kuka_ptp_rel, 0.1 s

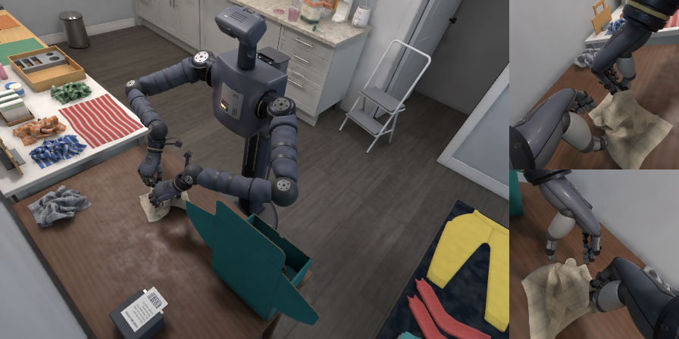R joints 65 34 -82 114 41 -67 65, 490 -11 103, -6 14 -99, 93 37 0, 0, tips 14 39 123, 21 49 125, 3 47 123, -13 46 122, -28 49 109. L joints 73 47 -88 110 65 -46 36, 500 73 109, -13 -18 -97, -80 60 0, 62, tips 15 -8 124, 21 -85 125, 4 -86 125, -13 -86 121, -27 -86 110. Torso joints 704. Base. Camera 868 768 1057, -55 -44 -71, -70 71 11

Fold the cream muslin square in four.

R: GRIP(0.1)
L: PTP_REL {A1 0.26, A2 0.52, A3 0.11, A4 0.51, A5 0.17, A6 -0.47, A7 0.16}
L: GRIP(62.5)
